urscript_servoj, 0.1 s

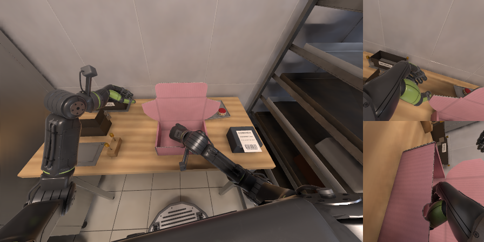R joints 16 19 -41 124 1 -78 -17, 449 -80 27, 48 -34 -81, 60 80 2, 30, tips 15 15 124, 15 77 126, 6 45 66, -10 42 58, -22 40 53. L joints 37 25 -15 117 38 -82 71, 546 120 230, 25 -73 -64, -95 -33 0, 28, tips 15 -25 124, 21 -69 125, 4 -68 125, -12 -69 122, -28 -71 109. Torso joints 449. Base. Head -11 49. Camera 99 -14 555, 65 -12 -75, -19 -98 0
servoj([0.2835, 0.3315, -0.7092, 2.1574, 0.0093, -1.3695, -0.2969]) # right
rq_move(174) # right
set_thumb([0.015, 0.015, 0.124]) # right
set_index([0.015, 0.077, 0.126]) # right
set_middle([0.006, 0.045, 0.066]) # right
set_ring([-0.010, 0.042, 0.058]) # right
set_little([-0.022, 0.040, 0.053]) # right
servoj([0.6500, 0.4345, -0.2626, 2.0396, 0.6672, -1.4265, 1.2444]) # left
rq_move(180) # left
set_thumb([0.015, -0.025, 0.124]) # left
set_index([0.021, -0.069, 0.125]) # left
set_middle([0.004, -0.068, 0.125]) # left
set_ring([-0.012, -0.069, 0.122]) # left
set_little([-0.028, -0.071, 0.109]) # left
set_torso([0.449])
set_base([0.000, 0.000, 0.0000])
set_head([-0.1890, 0.8495])

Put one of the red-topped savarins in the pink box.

servoj([0.3184, 0.3204, -0.6973, 2.1938, 0.0342, -1.4375, -0.3069]) # right
rq_move(163) # right
set_thumb([0.014, 0.011, 0.124]) # right
set_index([0.015, 0.081, 0.126]) # right
set_little([-0.021, 0.040, 0.053]) # right
rq_move(179) # left
set_thumb([0.015, -0.026, 0.125]) # left
set_middle([0.004, -0.069, 0.125]) # left
set_little([-0.027, -0.071, 0.109]) # left
set_head([-0.1870, 0.8481])
